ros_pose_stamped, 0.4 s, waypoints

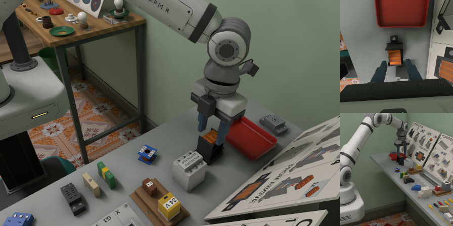R 605 391 87, 0 0 -100, 100 5 0, 45. Camera 880 29 502, -59 50 -63, 62 79 4
pose: {position: {x: 0.6047, y: 0.3912, z: 0.0873}, orientation: {x: -0.689, y: -0.725, z: -0.001, w: 0.002}}
gripper: {position: 0.0455}

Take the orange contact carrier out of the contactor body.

pose: {position: {x: 0.6021, y: 0.4023, z: 0.0650}, orientation: {x: -0.689, y: -0.725, z: -0.003, w: 0.004}}
